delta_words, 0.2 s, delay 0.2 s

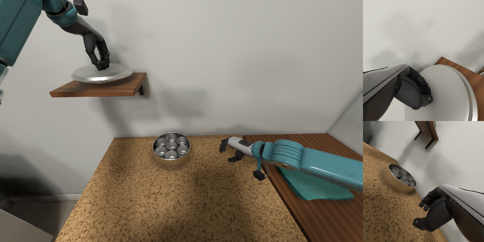R 196 438 365, -18 95 27, -53 -32 78, 31, tips 15 24 125, 21 70 126, 4 70 126. L -281 99 481, 0 100 3, -5 3 -100, 20, tips 15 -29 124, 21 -65 125, 4 -63 125. Base. Head -3 35. Camera 1325, 0 58 81, 100 0 0

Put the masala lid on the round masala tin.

R right 0t500501500i500500500m500500500 L right 25 up 4 near 5 close 15t501479493i499514496m501506498 E500500
